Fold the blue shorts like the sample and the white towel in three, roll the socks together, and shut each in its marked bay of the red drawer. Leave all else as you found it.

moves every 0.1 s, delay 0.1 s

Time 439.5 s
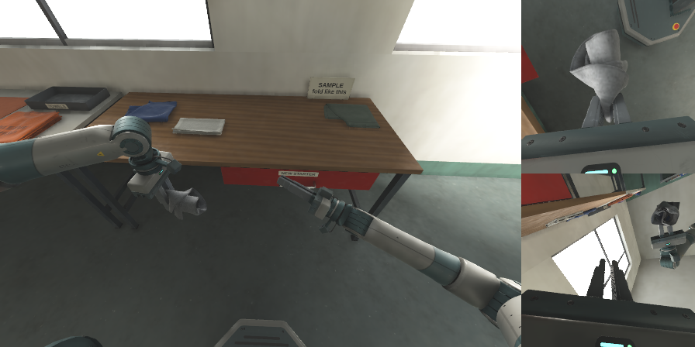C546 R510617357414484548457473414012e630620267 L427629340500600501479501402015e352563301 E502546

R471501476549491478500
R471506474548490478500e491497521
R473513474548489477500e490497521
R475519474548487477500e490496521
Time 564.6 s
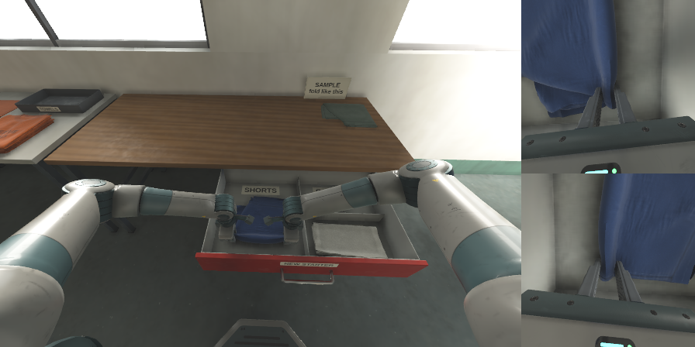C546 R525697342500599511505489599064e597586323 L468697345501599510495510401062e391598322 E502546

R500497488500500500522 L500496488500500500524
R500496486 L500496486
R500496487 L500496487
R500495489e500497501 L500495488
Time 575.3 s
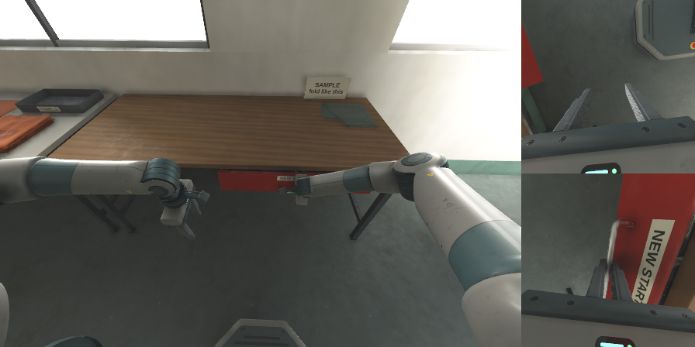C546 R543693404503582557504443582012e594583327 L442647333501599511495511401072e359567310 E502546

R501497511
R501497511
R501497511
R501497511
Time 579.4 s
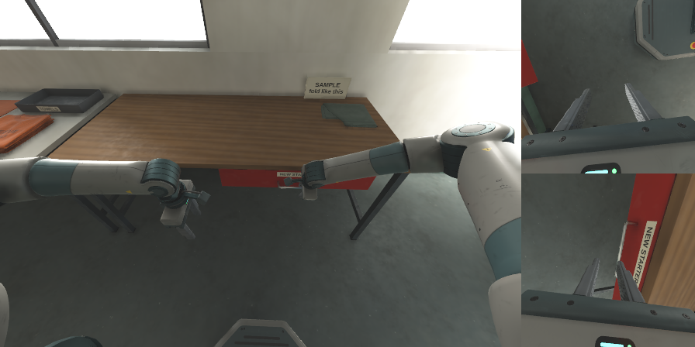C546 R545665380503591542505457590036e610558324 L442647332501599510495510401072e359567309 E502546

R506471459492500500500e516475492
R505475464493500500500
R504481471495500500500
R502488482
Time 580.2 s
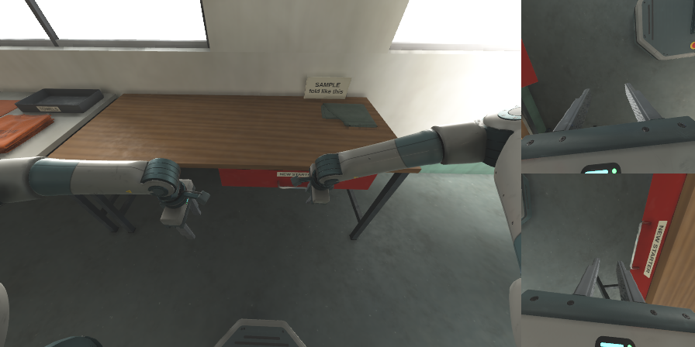C546 R546655366502594535505465594036e616550320 L442647332501599510495510401072e359567309 E502546

hold
hold
hold
R500499499
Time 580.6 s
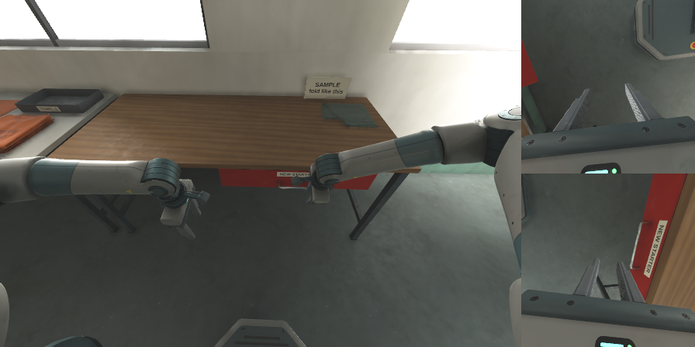C546 R547655366502594535505465594036e616550320 L442647332501599510495510401072e359567309 E502546

hold
hold
hold
hold
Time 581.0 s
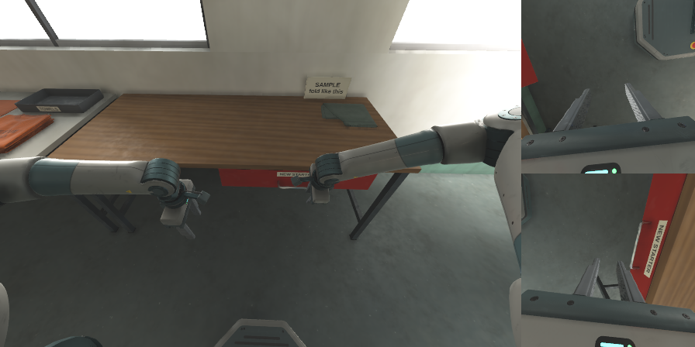C546 R546655366502594535505465594036e616550320 L442647332501599510495510401072e359567309 E502546

done
